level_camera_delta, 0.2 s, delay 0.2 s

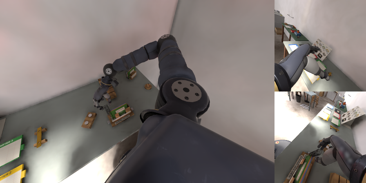R -197 501 283, 14 97 -22, -84 0 -54, 32, tips 15 23 125, 24 70 125, 6 70 126, -10 40 66, -21 39 60. L -477 201 -243, -22 43 88, 97 17 15, 96, tips 15 12 123, 21 -106 124, 4 -106 125, -13 -107 122, -28 -104 102. Base. Head -57 52. Camera 1490, 0 78 62, 100 0 0

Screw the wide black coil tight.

R500501501487411520499t500499500i500500500m500499500r500500499l500500500 L500500500 B500500500 E501500
